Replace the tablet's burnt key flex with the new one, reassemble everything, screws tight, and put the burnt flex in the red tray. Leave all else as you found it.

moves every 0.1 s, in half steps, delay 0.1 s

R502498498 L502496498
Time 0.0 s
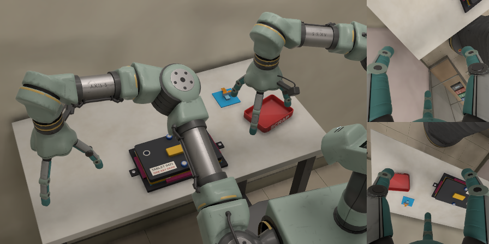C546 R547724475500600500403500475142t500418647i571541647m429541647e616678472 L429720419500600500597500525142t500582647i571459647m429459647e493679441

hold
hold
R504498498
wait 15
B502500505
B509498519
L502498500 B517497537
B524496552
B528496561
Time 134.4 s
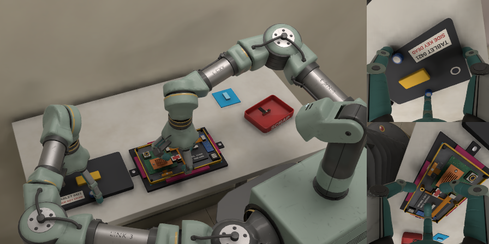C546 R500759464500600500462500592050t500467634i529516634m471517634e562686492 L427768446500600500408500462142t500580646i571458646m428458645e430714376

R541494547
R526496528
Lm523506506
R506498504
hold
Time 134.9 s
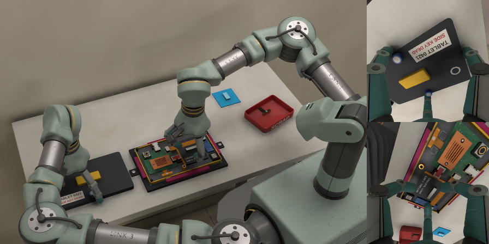C546 R504758470500600500462500592050t500467634i529516634m471517634e568686496 L427768446500600500408500462142t500580646i571458646m428458645e430714376

Lm522506506
hold
hold
Lm523506506
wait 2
R510512503 Lm522506506
R516524505
R514530505
R508524501 Lm523506506
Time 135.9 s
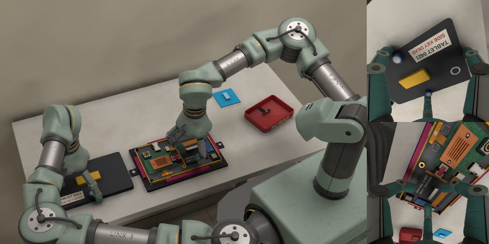C546 R506762470500600500462500592050t500467634i529516634m471517634e569688497 L427768446500600500408500462142t500580646i571458646m428458645e430714376

R504514500
hold
Lm522506506
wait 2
Rt500505498i496498498m504497498 Lm523506506
hold
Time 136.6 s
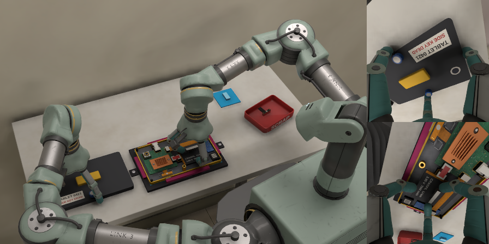C546 R506764470500600500462500592050t500467634i529516634m471517634e569689498 L427768446500600500408500462142t500580646i571458646m428458645e430714376

Ri496498499m504498499
Ri496498500m503498500 Lm522506506
Li478506506
Rt500502500i499500500m501500500
Rt500504499i498499498m503499498 Li477506506m523506506
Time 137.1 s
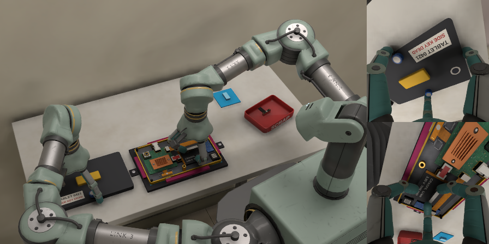C546 R506764470500600500462500592040t500472633i524514633m475513633e569689498 L427768446500600500408500462142t500580646i572458646m428458645e430714376

Rt500506498i494497497m506497497
Rt500507497i491495495m509495495
Ri490495495m510496495
Rt500496502i498501500m502502500 Lm522506506
Ri498503501m502503501
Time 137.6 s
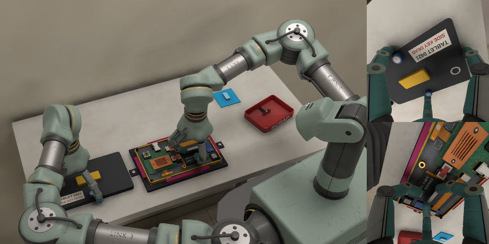C546 R506764470500600500462500592033t500480630i524510632m476510632e569689498 L427768446500600500408500462142t500580646i571458646m428458645e430714376

Rm502503501
Ri497502500m503502500 Lm523506506
hold
hold
Rm504500499 Lm522506506
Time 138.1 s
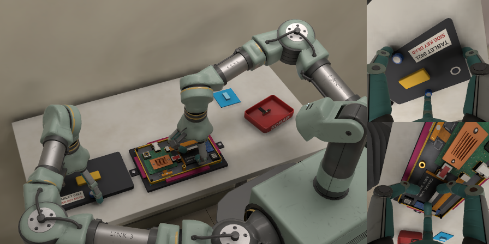C546 R506764470500600500462500592039t500474633i524514633m476514634e569689498 L427768446500600500408500462142t500580646i571458646m428458645e430714376

hold
Rt500503500i496500499
Lm523506506
hold
hold
Li478506506m522506506
hold
Li477506506m523506506
hold
hold
Lm522506506
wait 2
R502490500 Lm523506506
R500480498
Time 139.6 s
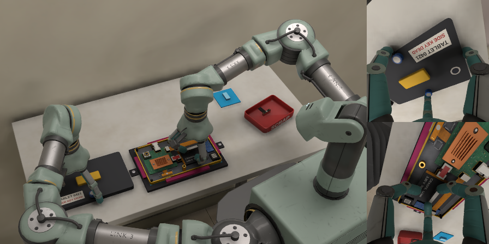C546 R506764470500600500462500592037t500477633i524514634m476514634e569689498 L427768446500600500408500462142t500580646i571458646m428458645e430714376

R489470487
R476466470 Li478506506m522506506
R454474447
R437486430 Li477506506m523506506
R429496421
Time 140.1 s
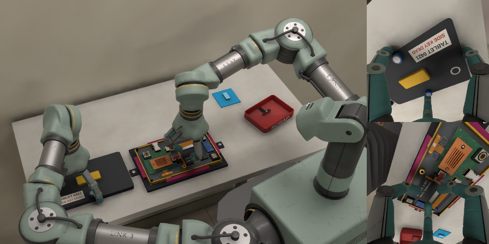C546 R500759464500600500462500592037t500477633i524514634m476514634e561686491 L427768446500600500408500462142t500580646i571458646m428458645e430714376

R433500424
R452510445 Li478506506m522506506
R474520468
Li477506506m523506506
R500508496
